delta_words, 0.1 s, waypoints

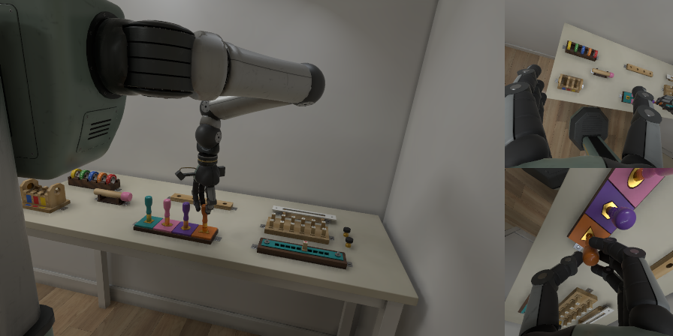R -112 412 840, 1 100 1, -51 0 86, 18, tips 0 -16 145, 23 9 145, 0 20 147, -23 9 145. L -730 81 912, 24 77 60, 97 -25 -7, 126, tips 0 76 145, 23 -74 147, 0 -74 147, -23 -74 147. Base. Camera 520, 3 30 95, 100 -9 0

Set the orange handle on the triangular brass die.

R down 1 near 1 cw 38 tipleft 1 close 15t500507498i500500500m500486495r500500500 L right 0 tipaway 0 B500500500
